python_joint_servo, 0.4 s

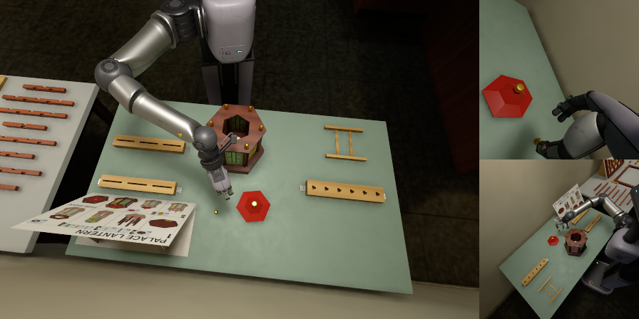R joints 96 46 75 101 -117 -53 54, 568 -92 164, 0 0 -100, 98 22 0, 40, tips 13 13 105, 20 65 105, 5 65 105, -9 34 56. Torso joints 768. Base. Camera 747 -78 865, -35 6 -93, 15 99 1
arm.servo_j([1.682, 0.800, 1.303, 1.757, -2.044, -0.926, 0.941])
arm.gripper.move(0.040)
arm.move_thumb(0.013, 0.013, 0.105)
arm.move_index(0.020, 0.065, 0.105)
arm.move_middle(0.005, 0.065, 0.105)
arm.move_ring(-0.009, 0.034, 0.056)
torso.move(0.768)
base.move(0.000, 0.000, 0.000)

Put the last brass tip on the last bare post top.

arm.servo_j([1.485, 0.716, 1.282, 1.322, -1.779, -0.598, 0.369])
arm.move_index(0.020, 0.065, 0.106)
arm.move_middle(0.005, 0.066, 0.106)
arm.move_ring(-0.009, 0.034, 0.055)
torso.move(0.771)
